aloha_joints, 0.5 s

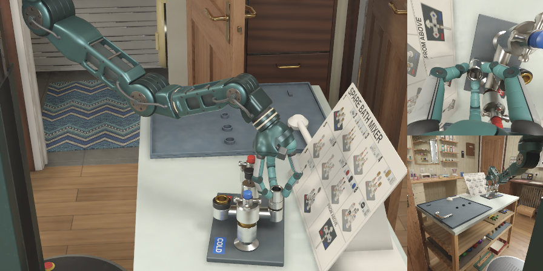R joints 32 56 57 0 -65 169, 634 -367 115, 7 -19 -98, -91 40 -14, 26, tips 0 -21 153, 19 11 152, -18 10 152. Torso joints 606. Base. Camera 468 -1631 956, 0 88 -48, 100 -1 -1
[0.556, 0.985, 0.990, -0.009, -1.127, 2.953, 0.18, 0.000, -0.021, 0.153, 0.019, 0.011, 0.152, -0.018, 0.010, 0.152, 0.606, 0.000, 0.000, 0.000]

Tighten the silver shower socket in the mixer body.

[0.616, 1.058, 0.857, 0.377, -1.244, 2.319, 0.24, 0.000, -0.027, 0.153, 0.023, 0.013, 0.152, -0.022, 0.013, 0.152, 0.606, 0.000, 0.000, 0.000]
